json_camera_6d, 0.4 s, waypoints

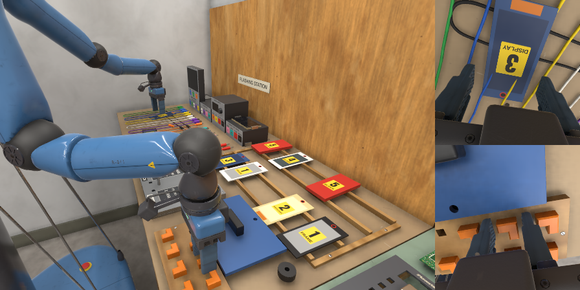R -25 213 473, 3 91 42, 41 37 -83, 35. L -319 -189 1342, 2 91 41, 61 32 -73, 78. Base. Camera 405, -2 -91 -42
{"right": {"position": [-0.025, 0.213, 0.473], "rotation": [0.912, -0.192, 0.361, 0.408, 0.370, -0.834], "gripper": 0.035}, "left": {"position": [-0.319, -0.189, 1.342], "rotation": [0.792, -0.267, 0.549, 0.610, 0.315, -0.727], "gripper": 0.078}, "base": [0.000, 0.000, 0.000]}

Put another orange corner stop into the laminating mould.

{"right": {"position": [-0.025, 0.213, 0.473], "rotation": [0.913, -0.192, 0.361, 0.408, 0.370, -0.835], "gripper": 0.012}, "left": {"position": [-0.319, -0.189, 1.342], "rotation": [0.792, -0.267, 0.549, 0.610, 0.315, -0.727], "gripper": 0.078}, "base": [0.000, 0.000, 0.000]}
